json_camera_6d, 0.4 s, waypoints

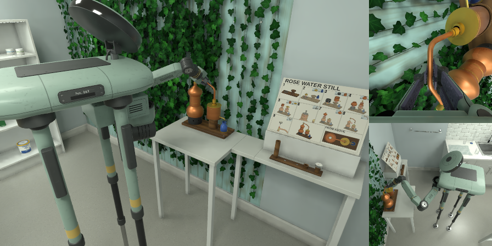R 146 -247 1448, 54 25 81, -62 76 18, 10. Base. Camera 724, -2 -90 -44
{"arm": {"position": [0.146, -0.247, 1.448], "rotation": [0.569, 0.598, -0.564, -0.624, 0.761, 0.177], "gripper": 0.010}, "base": [0.000, 0.000, 0.000]}

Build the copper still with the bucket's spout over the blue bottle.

{"arm": {"position": [0.146, -0.247, 1.448], "rotation": [0.571, 0.598, -0.562, -0.619, 0.763, 0.184], "gripper": 0.030}, "base": [0.000, 0.000, 0.000]}
